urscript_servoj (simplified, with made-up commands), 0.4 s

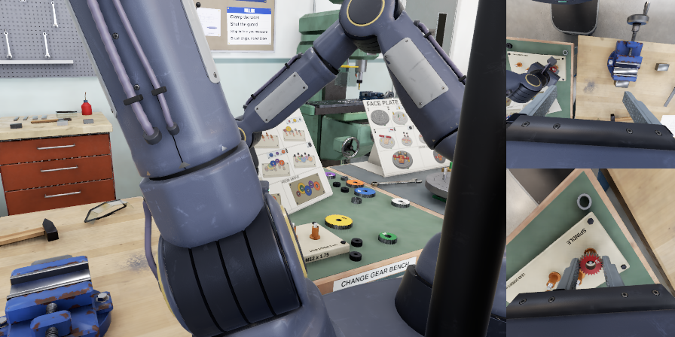R joints -27 52 0 92 -24 48 78, 461 9 70, 0 0 -100, 53 85 0, 38. L joints -21 9 1 78 -19 100 20, 402 194 417, 0 0 -100, 0 100 0, 110. Torso joints 577. Base. Camera -228 328 449, 86 -43 -29, -45 -90 1
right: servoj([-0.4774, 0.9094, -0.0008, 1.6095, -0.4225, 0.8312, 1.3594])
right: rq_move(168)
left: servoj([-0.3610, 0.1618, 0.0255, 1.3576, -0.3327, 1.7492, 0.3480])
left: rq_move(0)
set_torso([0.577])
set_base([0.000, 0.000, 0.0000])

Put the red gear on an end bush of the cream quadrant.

right: servoj([-0.4737, 0.9450, -0.0122, 1.6142, -0.4307, 0.7879, 1.3661])
right: rq_move(190)
set_base([0.000, 0.000, 0.0003])
